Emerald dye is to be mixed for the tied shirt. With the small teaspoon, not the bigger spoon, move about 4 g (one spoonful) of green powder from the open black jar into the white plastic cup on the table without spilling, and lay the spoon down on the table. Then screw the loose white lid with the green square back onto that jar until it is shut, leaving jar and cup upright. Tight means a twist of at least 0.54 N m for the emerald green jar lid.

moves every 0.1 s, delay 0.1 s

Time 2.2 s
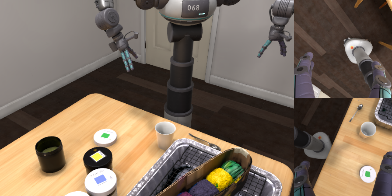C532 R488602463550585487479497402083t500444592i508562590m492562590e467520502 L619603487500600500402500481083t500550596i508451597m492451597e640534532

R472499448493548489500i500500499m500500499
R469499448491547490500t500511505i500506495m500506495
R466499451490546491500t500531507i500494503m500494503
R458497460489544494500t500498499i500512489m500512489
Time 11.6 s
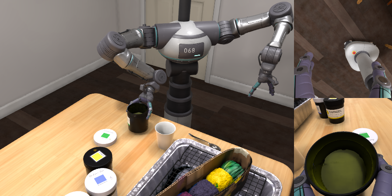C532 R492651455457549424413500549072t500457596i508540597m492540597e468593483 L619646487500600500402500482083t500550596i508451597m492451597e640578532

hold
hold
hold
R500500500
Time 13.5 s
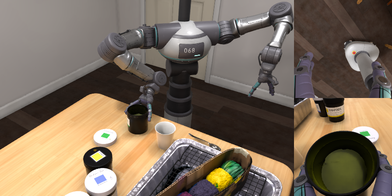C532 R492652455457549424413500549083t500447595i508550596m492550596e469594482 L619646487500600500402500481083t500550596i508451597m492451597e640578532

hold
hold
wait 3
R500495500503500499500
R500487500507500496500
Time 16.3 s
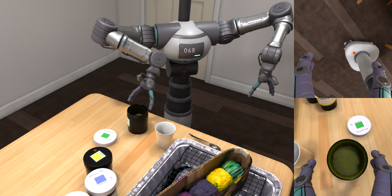C532 R496638457462580453425503566080t500454596i508545597m492545597e461583491 L619646487500600500402500481083t500550596i508451597m492451597e640578532

R530500507512542483500t500510492i500490492m500490492
R532500505512543482500t500509491i500489490m500489490
R537500496508543480500t500509492i500490492m500490492
R542499486504543479500t500509495i500490495m500490495
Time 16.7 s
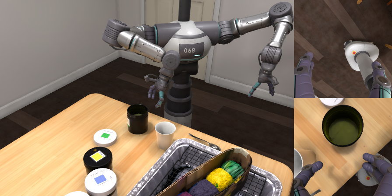C532 R509639459468594491479501598053t500467588i508531589m492531589e473581484 L619646487500600500402500482083t500550596i508451597m492451597e640578532

R547499478500541479500t500509497i500490497m500490497
R549500472496539480500t500509499i500491499m500490499
R549502471495538481500t500510500m500495500
R546505472495535483500t500505500i500495500m500495500
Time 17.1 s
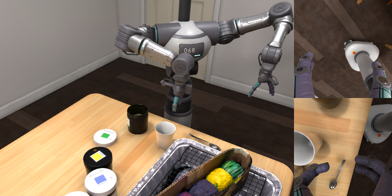C532 R530639449496600501539500592031t500477584i508520585m492519585e484584479 L619646487500600500402500481083t500550596i508451597m492451597e640578532

R537515478496527487500t500501500i500496500m500496500
R526527485497518491500t500499500
R516536491499509495500t500502500i500498500
R509539496t500504500
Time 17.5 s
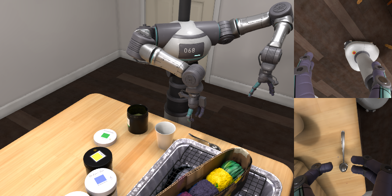C532 R545647441513599495568495573024t500481584i508516585m492515585e495590475 L619646487500600500402500482083t500550596i508451597m492451597e640578532

R505534498t500502499i500498499m500498499
R503526499499500500500t500505497i500495498m500495498
R501514499t500500499i500499500m500499500
R500504500t500501501i500501501m500501501
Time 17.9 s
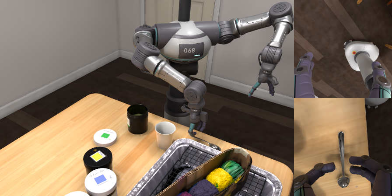C532 R547661440514599494569494572016t500485583i508513584m492512584e499599474 L619646487500600500402500481083t500550596i508451597m492451597e640578532

Ri500502501
hold
Ri500501500
hold
R500501500
R500503500500501500500
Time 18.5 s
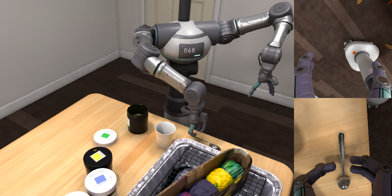C532 R547661440514599494569495572018t500485584i508514585m492514585e500600474 L619646487500600500402500481083t500550596i508451597m492451597e640578532

R500504501500503500500
R500504502500503500500
R500504501
R500504500500501500500
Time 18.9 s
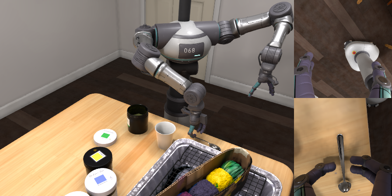C532 R547663440514599494571495570018t500485584i508515585m492514585e500600474 L619646487500600500402500481083t500550596i508451597m492451597e640578532

R500504500
R500504501
R500504501
R500503500
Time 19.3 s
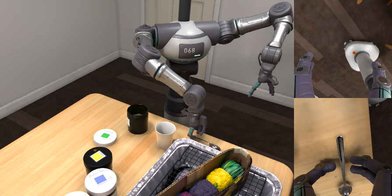C532 R547665440514599494572495569018t500485584i508515585m492514585e500601474 L619646487500600500402500481083t500550596i508451597m492451597e640578532

R500503500
R500504500
R499504500
R500504500
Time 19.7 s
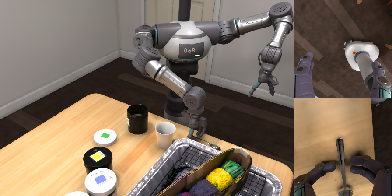C532 R547666440514599494572495569018t500485584i508515585m492514585e501602474 L619646487500600500402500481083t500550596i508451597m492451597e640578532

R500504500
R500503500
R500504501
R500499500
R500499500t500499501
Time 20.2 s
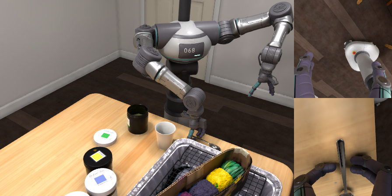C532 R547668440514599493572495569018t500485583i508515584m492514585e501603474 L619646487500600500402500481083t500550596i508451597m492451597e640578532

hold
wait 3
Rt500503500i500497500m500496500
Rt500505500i500495500m500495500
Rm500495500
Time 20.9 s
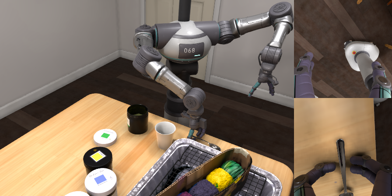C532 R547667440514599494572495569018t500485584i508514585m492514585e501603474 L619646487500600500402500481083t500550596i508451597m492451597e640578532

R500500501t500504500i500495500m500495500
Rt500503500i500495500m500495500
Ri500495500m500495500
Ri500495500m500494499
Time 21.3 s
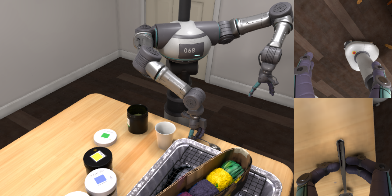C532 R547667440514599494572495569007t500490584i508508585m492508585e501603474 L619646487500600500402500481083t500550596i508451597m492451597e640578532

Rt500500499i500500499m500499499
Rt500503498i500499499m500498498
Rt500505496i500497498m500497497
Rt500506496m500496497
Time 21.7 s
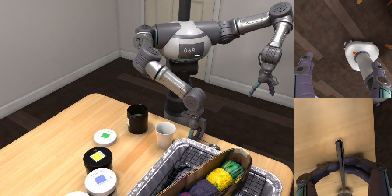C532 R547667440514599494572495569005t500490584i508507584m492506585e501603474 L619647487500600500402500481083t500550596i508451597m492451597e640578532

Rt500506497i500495498m500495497
Rt500503500i500497499m500496499
Rt500502500m500497499
hold
R500500500
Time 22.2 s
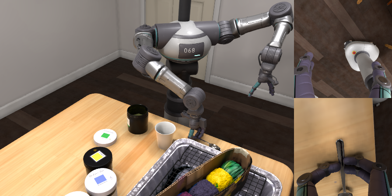C532 R547667440514599494572495569003t500491583i508506584m492506585e501603474 L619646487500600500402500481083t500550596i508451597m492451597e640578532

R500499500
R500496500
R500493500
R500489500t500504498m500497499
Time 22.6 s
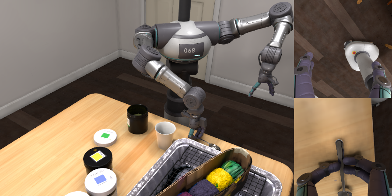C532 R547666440514599494572495569003t500491584i508506584m492505585e501602474 L619647487500600500402500481083t500550596i508451597m492451597e640578532

R499486500
R499483500
R500480500
R500483500
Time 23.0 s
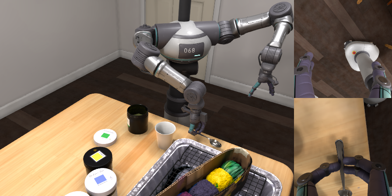C532 R547660440514599494572495569003t500491584i508506584m492505585e499599474 L619646487500600500402500481083t500550596i508451597m492451597e640578532

R500492501
hold
hold
R500487500
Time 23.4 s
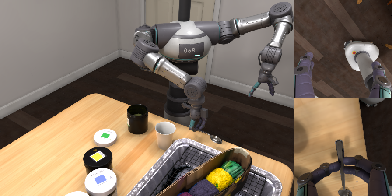C532 R547657440514599494572495569003t500491584i508506584m492505585e499597474 L619646487500600500402500481083t500550596i508451597m492451597e640578532

R499473500500499501500
R494468501500494502500
R488470503501490503500
R482478504501486505500
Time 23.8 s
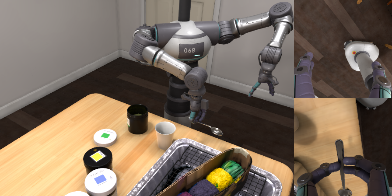C532 R545646440512599495568496573003t500491584i508506584m492505585e497592475 L619647487500600500402500481083t500550596i508451597m492451597e640578532

R479487505500483506500
R479491505501482506500
R479491505501482506500
R479492505501482506500
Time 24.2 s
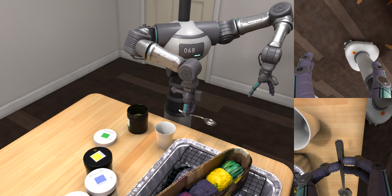C532 R536640442504600498548500588003t500491584i508506584m492505585e492588476 L619646487500600500402500481083t500550596i508451597m492451597e640578532

R478492505501482506500
R478492505501482507500
R479491505500482507500
R479491505501482506500
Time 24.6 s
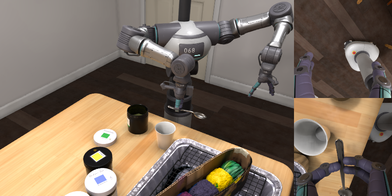C532 R527637445495600499522502597003t500491584i508506584m492505585e486585478 L619646487500600500402500481083t500550596i508451597m492451597e640578532

R479491505501482506500
R479492504500482506500
R480492503500482506500
R482493501499483506500
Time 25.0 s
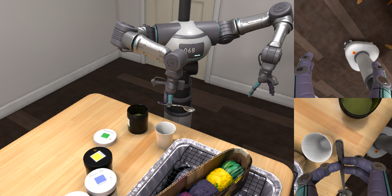C532 R518633446487599497495502600003t500491584i508506584m492505585e480583480 L619646487500600500402500481083t500550596i508451597m492451597e640578532

R483493499498483505500
R484494498497482505500
R486494496497482505500
R487495495496482504500
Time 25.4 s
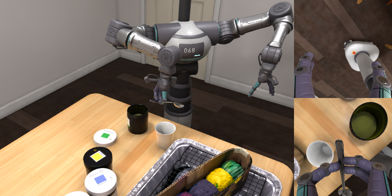C532 R510630446481598490469504595003t500491584i508506584m492505585e475581483 L619646487500600500402500481083t500550596i508451597m492451597e640578532

R487495494496482504500
R488495493496482504500t500505497i500497499m500497499
R488495493495482504500
R488495493495482504500
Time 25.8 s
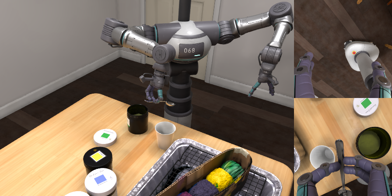C532 R505628443479595478444506583003t500491584i508506585m492505585e471581485 L619646487500600500402500481083t500550596i508451597m492451597e640578532

R488495494495482504500
R488495493495482504500
R487495493496483504500
R489496494496483503500
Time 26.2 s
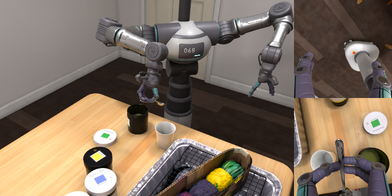C532 R500626439481592466423508564003t500491584i508506585m492505585e466581489 L619646487500600500402500481083t500550596i508451597m492451597e640578532

R490496495495482503500
R492496496494482502500
R494496497494482501500
R497496499495482501500
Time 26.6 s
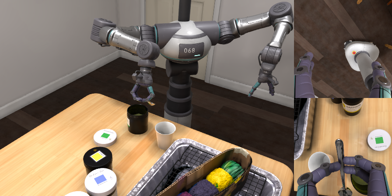C532 R496625437488588455409509541003t500491584i508506585m492505585e460583493 L619646487500600500402500481083t500550596i508451597m492451597e640578532

R498496500495482500500
R500497500494482499500
R501498501494482499500
R502498502494482499500
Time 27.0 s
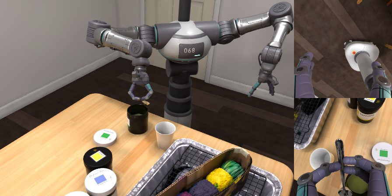C532 R495623437502584446402511514003t500491584i508506585m492505585e454585497 L619646487500600500402500481083t500550596i508451597m492451597e640578532

R503497502494482498500
R503497502494482498500
R503497502494482498500
R503498502494482498500
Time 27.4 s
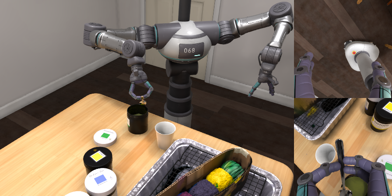C532 R497622437519579441402513486003t500491584i508506585m492505585e450589501 L619646487500600500402500481083t500550596i508451597m492451597e640578532

R502498501494482498500
R502498501495482499500
R502498502495482499500
R503498502494483498500
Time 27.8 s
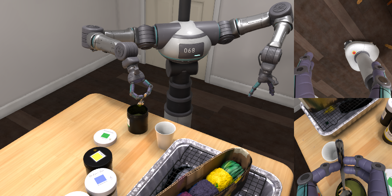C532 R498621438537573443410513459003t500491584i508506585m492505585e447592505 L619646487500600500402500481083t500550596i508451597m492451597e640578532

R502497501494485498500
R501498501497491499500
R501499501
R501500500500499500500
